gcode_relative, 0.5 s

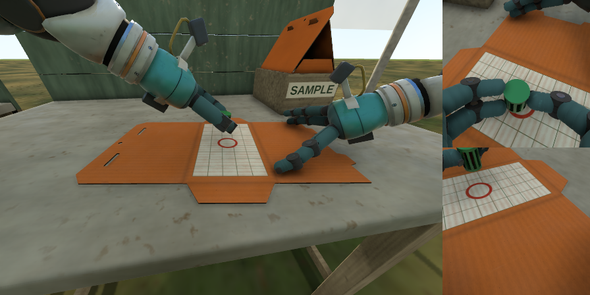R 457 -119 828, 38 77 -52, 91 -41 5, 126, tips 0 -102 126, 12 102 129, -12 102 129. L 450 -8 866, 37 -67 -64, -90 -42 -8, 19, tips 0 18 129, 12 -18 130, -12 -17 130. Base. Head 0 32. Camera 190 0 968, 85 0 -52, 0 -100 0

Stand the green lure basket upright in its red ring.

T2 G91 G1 X0.2 Y-9.7 Z-12.2 A-6.6 B0.6 C4.1 S3.5
T2 M100 (thumb) 0.0 1.0 0.4
